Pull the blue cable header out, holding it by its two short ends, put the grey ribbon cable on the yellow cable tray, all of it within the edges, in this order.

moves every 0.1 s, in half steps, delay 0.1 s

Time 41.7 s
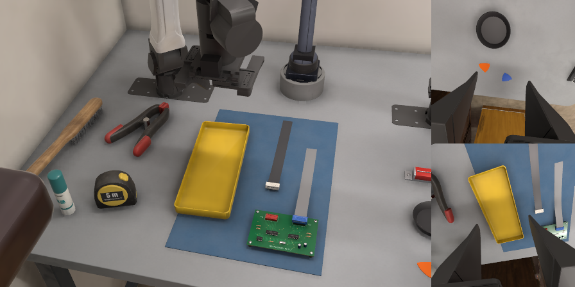C542 R500630429500600502597500475075 L588640367500600502597500475075

hold
R502502495
R508504486498500501494
R517510472494498502500
R529516451490498502486
R541524432486498503500
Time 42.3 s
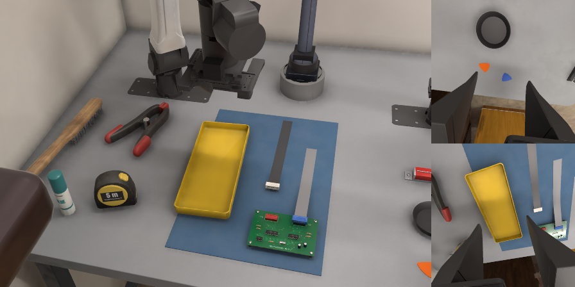C542 R502631425499600499597501476061 L588640367500600502597500475075

R552532415482498504493
R558538404481498505500
R560540397479498506494
R562544396481498505500
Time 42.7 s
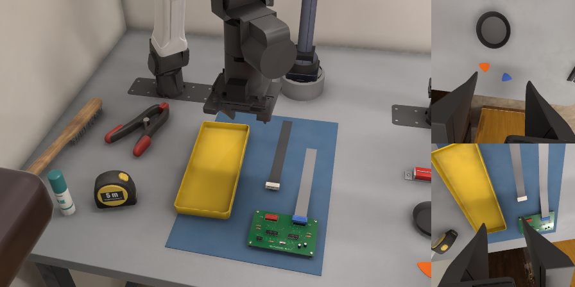C542 R511637410497599488597500477048 L588640367500600502597500475075

R561546399481498505495
R559552406482498504500
R555556412484498504500
R548560423489498504500
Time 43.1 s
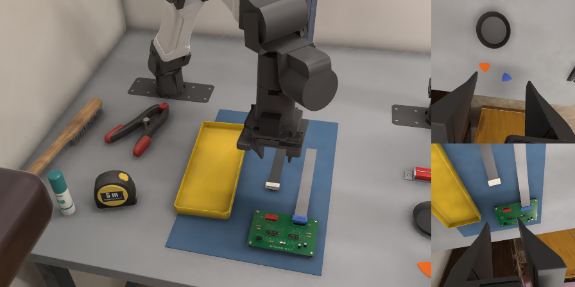C542 R521645393495597478598500478043 L588640367500600502597500475075

R543560431491498503500
R532552448
R523538464496500501497
R515524477
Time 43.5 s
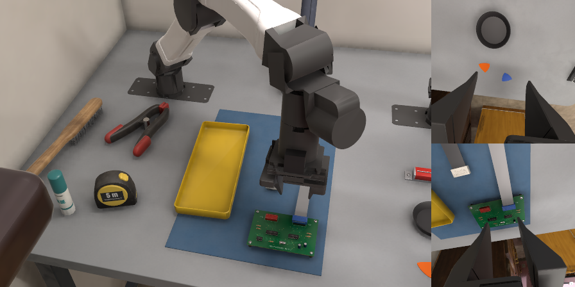C542 R526653384493596474598501479040 L588640367500600502597500475075

hold
hold
hold
R503504497498500501500
hold
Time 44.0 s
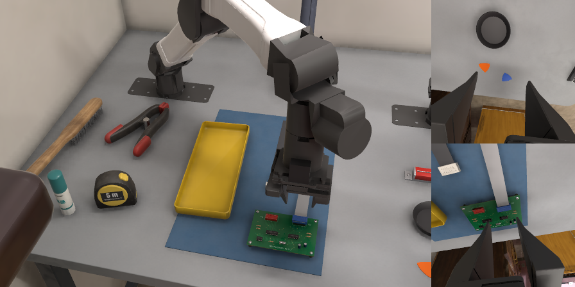C542 R527654383493596473598501479040 L588640367500600502597500475075

hold
hold
R503512501
R502520499
R502532499498500501500
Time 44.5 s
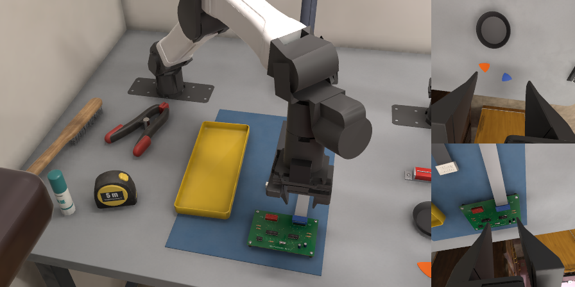C542 R528655382494596473598500479040 L588640367500600502597500475075

R502540499
R502540499
R502534499498500501500
R502522499
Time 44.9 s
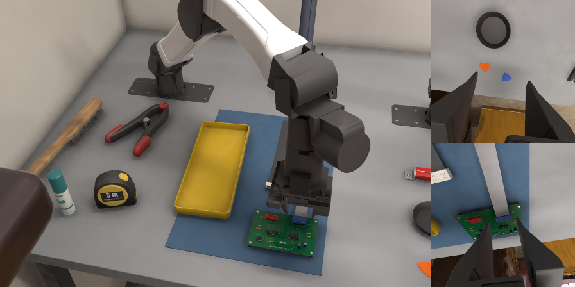C542 R528662382493596473598501479040 L588640367500600502597500475075

R502518499
hold
hold
hold
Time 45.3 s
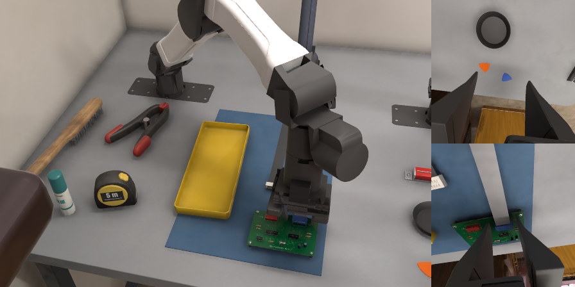C542 R528665382493596472598501479040 L588640367500600502597500475075

R502496499496498500494
R502494499496498500477
hold
hold
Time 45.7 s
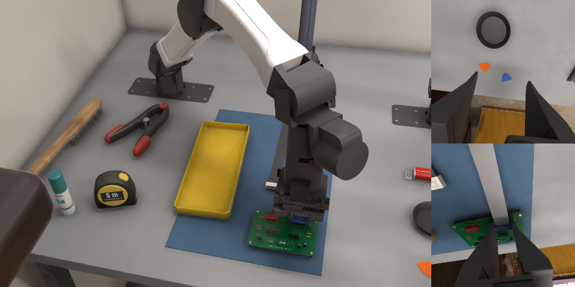C542 R528665382494595471598500479025 L588640367500600502597500475075

hold
R502494499
R500486500497498499490
R499478498
R502468499496498500500
R503456501495498498500
R499444498493498498500
R500432500492498496500
R499420498
R502410499490498495500
R504404499
R500412500
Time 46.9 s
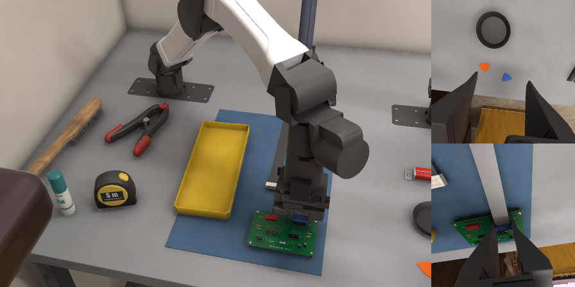C542 R528660382494595470598500479025 L588640367500600502597500475075

R500446500492498496500
hold
hold
hold
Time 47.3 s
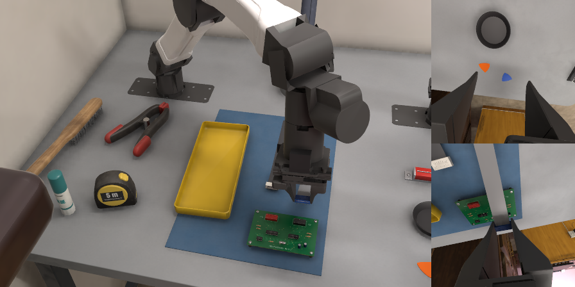C542 R528651381497594466598496479025 L588640367500600502597500475075

hold
R499494509501500502500
R497484514499500503500
R497466520494500502500
R497444527491500503500
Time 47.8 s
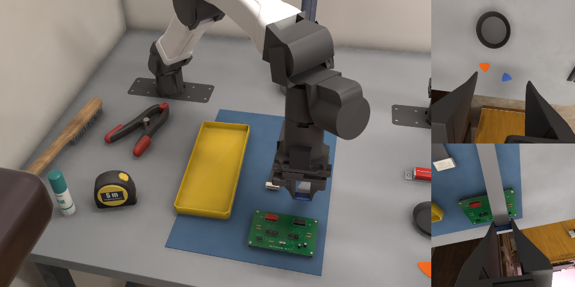C542 R528649383496594465598497480025 L588640367500600502597500475075

R497418537488500502500
R495398549486500503500
R488390555485498506500
R480390561485498506500
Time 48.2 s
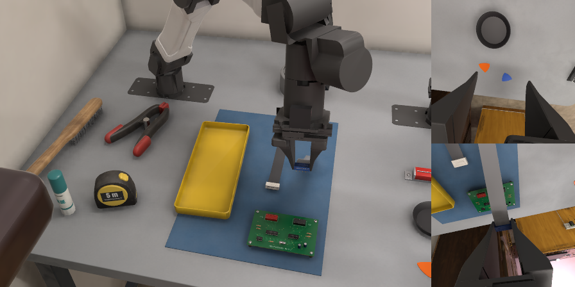C542 R527634390495591458598497480025 L588640367500600502597500475075

R465398566485500506500
R449408570486500503500
R428428576489498504500
R413448577493498505500
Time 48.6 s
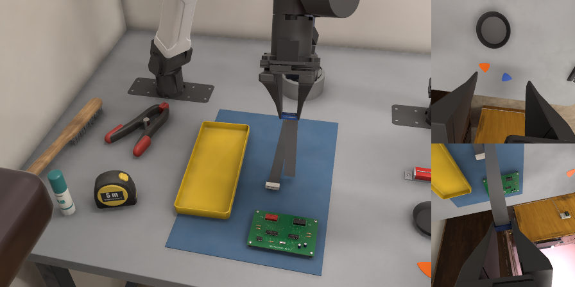C542 R519618401493587451598497481025 L588640367500600502597500475075

R408472579498496505500
R403488572
R407498564501498504500
R416502556
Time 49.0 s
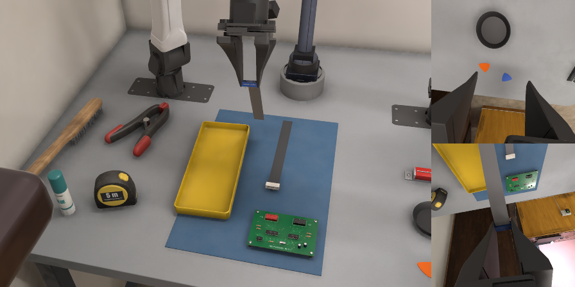C542 R504615413491586450598500483025 L588640367500600502597500475075

R432502546501498502500
R447500535501498502500
R463500522
R476500515
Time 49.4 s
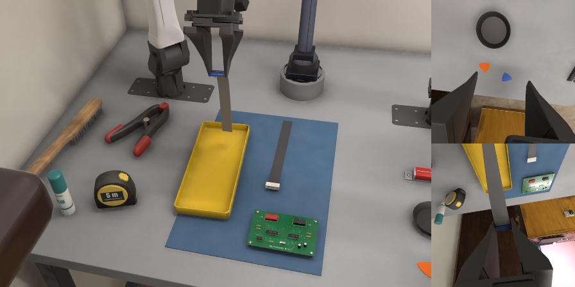C542 R494615420491586450599501484025 L588640367500600502597500475075

hold
R493500505
hold
hold
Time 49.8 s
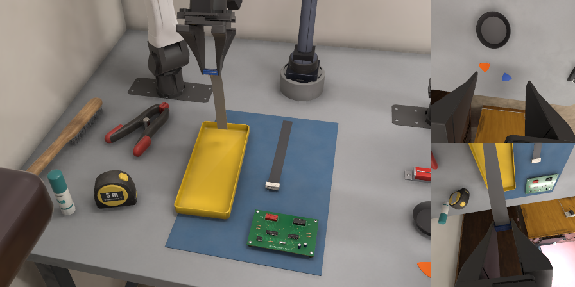C542 R492615421490586450599502484025 L588640367500600502597500475075

hold
hold
hold
hold
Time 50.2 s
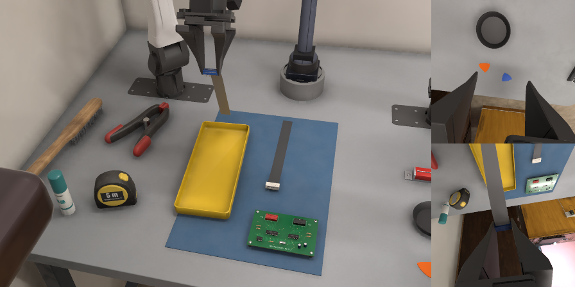C542 R492615421490586450599502484025 L588640367500600502597500475075

hold
hold
hold
hold
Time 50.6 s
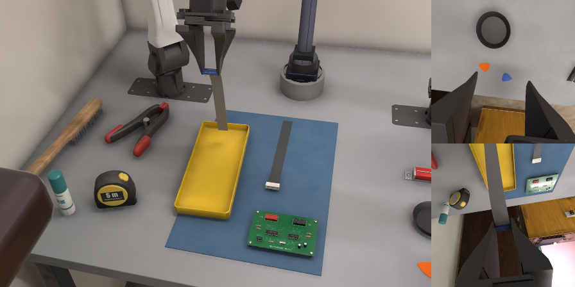C542 R492615421490586450599502484025 L588640367500600502597500475075

hold
hold
hold
hold
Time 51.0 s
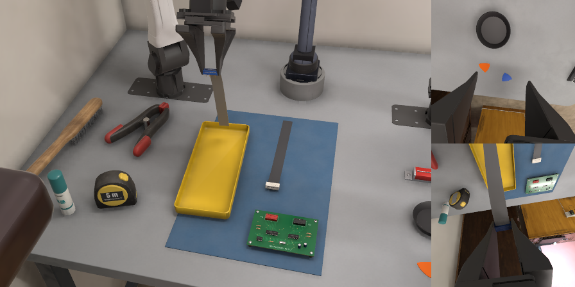C542 R492615421490586450599502484025 L588640367500600502597500475075

R499508498
R499520496
R498540488502498499500
R496558478
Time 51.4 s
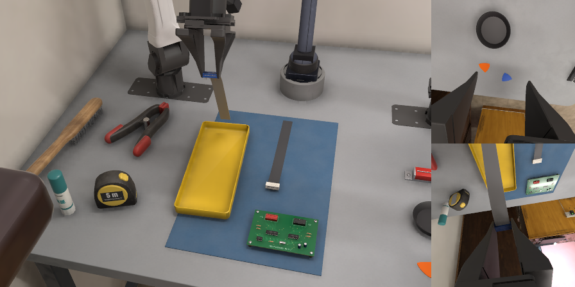C542 R492618420490586451599502484025 L588640367500600502597500475075

R492574460504500499500
R487584443508500497500
R484590427512500498500
R484594421514500497500
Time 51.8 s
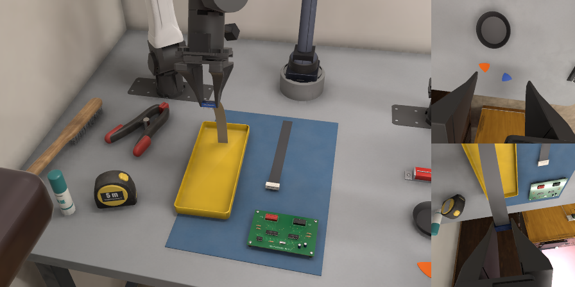C542 R490631411492588453599501484025 L588640367500600502597500475075

R483596425516500496500
R482598434516500496500
R482602447516500498500
R486602456516500498500
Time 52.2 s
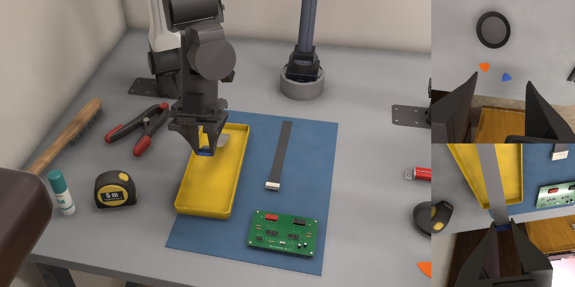C542 R488647399493592461599500484025 L588640367500600502597500475075

R490596467516498498500
R494586477514498497500
R497570486510500498500
R499554492508500499500
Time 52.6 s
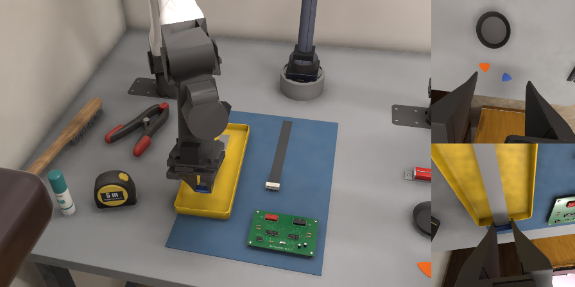C542 R487661394494595468599501484025 L588640367500600502597500475075

R499540498
R499532503
R499524503
R499514503502500499500
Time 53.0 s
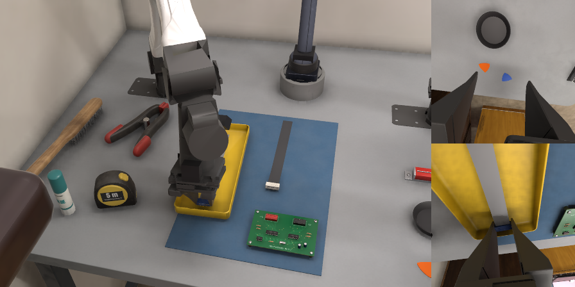C542 R487667394494595470599501484025 L588640367500600502597500475075

hold
hold
R500500500500500500500
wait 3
R500500500500500500510
R500500500500500500509
hold
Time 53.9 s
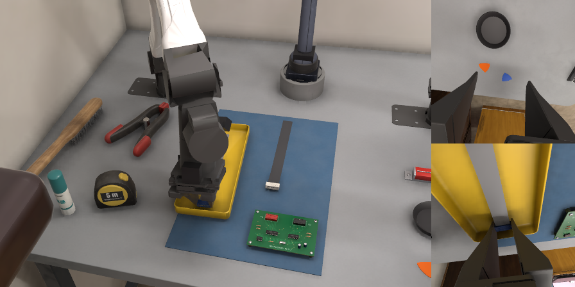C542 R487667394494595470599501485034 L588640367500600502597500475075

hold
R500496500
R499488503502500499500
R499468503502500499507
R502434506
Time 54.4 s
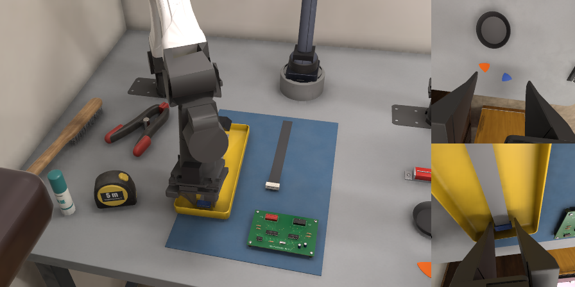C542 R487666394495595471599501485034 L588640367500600502597500475075

R503404508497500499530
R503388520
R504394528499500498512
R507420530
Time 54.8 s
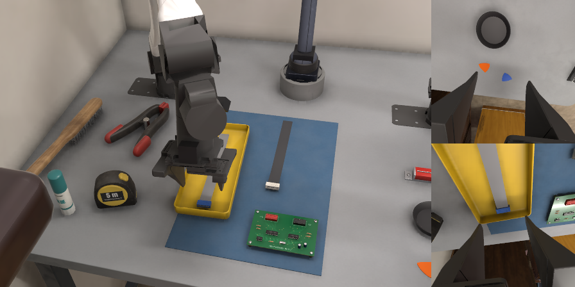C542 R487651396495595470599501484075 L588640367500600502597500475075

R505446524500500500500
hold
hold
R502490499
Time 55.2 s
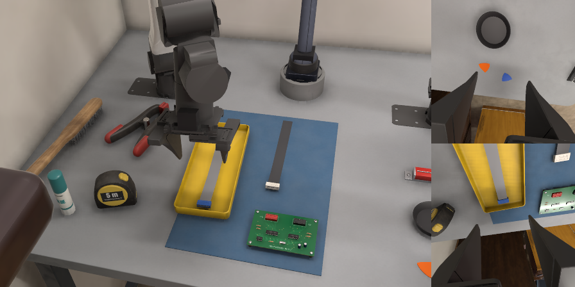C542 R487644400495596471599501485075 L588640367500600502597500475075

hold
hold
hold
hold
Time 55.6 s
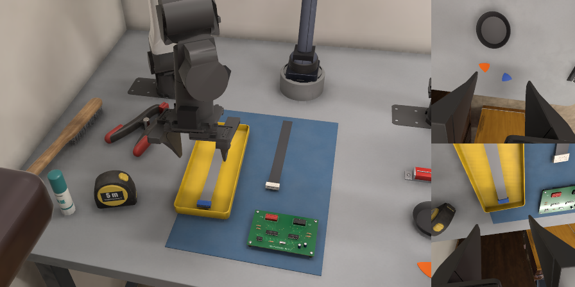C542 R488643400495596471599501485075 L588640367500600502597500475075

hold
hold
hold
hold
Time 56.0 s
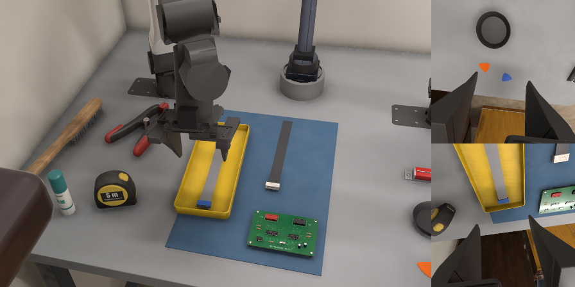C542 R488643400495596471599501485075 L588640367500600502597500475075

hold
hold
hold
hold
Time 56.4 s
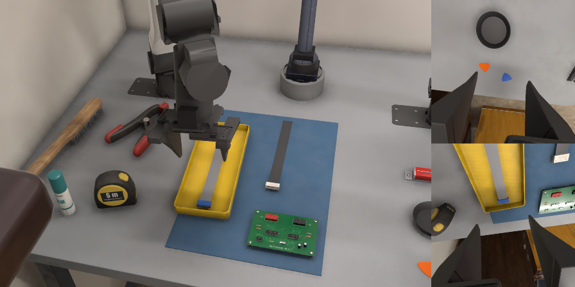C542 R488643400495596471599501485075 L588640367500600502597500475075

done
